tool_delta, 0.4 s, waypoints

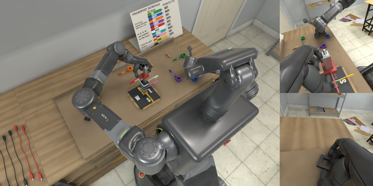R 408 992 846, -4 90 43, 100 0 9, 26, tips 17 18 106, 16 76 107, 6 44 74, -10 40 66, -21 39 60. L 32 789 611, 24 89 -38, -84 -1 -55, 16, tips 17 -25 107, 17 -67 108, 6 -45 63, -10 -43 56, -22 -42 51. Base. Camera 1004, 1 85 53, 100 -1 0

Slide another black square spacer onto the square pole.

R500500501500500500501t499500501i500501501m500500500r500501500l500500500 L478500544500499500485t501489495i502512495m500501500r500501501l500500500 B500500500
